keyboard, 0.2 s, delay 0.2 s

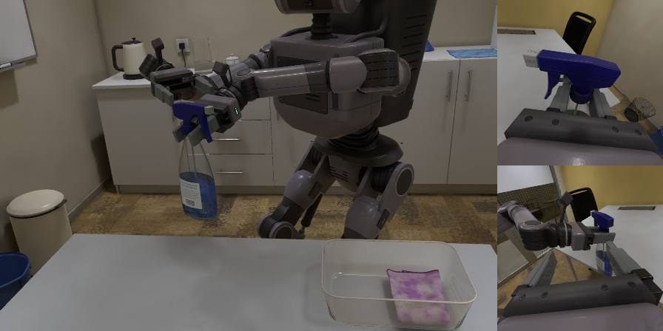R -154 246 1054, 55 19 -81, -83 1 -56, 94. L -147 294 895, -62 31 -72, -76 0 65, 37. Camera 532, -3 38 92, 100 7 0

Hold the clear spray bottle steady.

R> d1 f1 s1 L> d11 r5 w32 e6 x11
